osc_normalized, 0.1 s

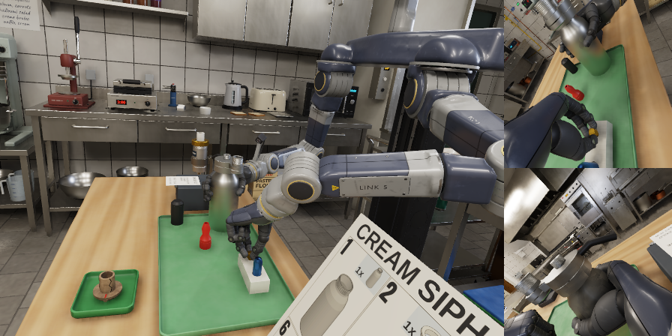R 483 20 957, 28 94 -18, 96 -28 2, 61, tips 16 12 124, 21 93 125, 5 84 124, -12 89 121, -27 96 107. L 465 201 891, 0 0 -100, -48 88 0, 4, tips 15 -35 124, 24 -57 125, 6 -51 125, -9 -41 57, -21 -41 52. Base. Camera 664 758 1266, -30 -90 -30, -95 29 9

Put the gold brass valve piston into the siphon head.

[0.000, 0.000, 0.000, 0.000, 0.000, 0.000, 0.05, 0.000, 0.000, 0.000, 0.000, 0.000, 0.000, 0.000, 0.000, 0.000, 0.000, 0.000, 0.000, 0.000, 0.000, 0.000, 0.003, -0.018, 0.106, 0.000, 0.000, 0.000, 1.00, 0.000, 0.000, 0.000, 0.000, 0.000, 0.000, 0.000, 0.000, 0.000, -0.006, -0.005, -0.002, -0.001, -0.006, -0.005, 0.000, 0.000, 0.000]
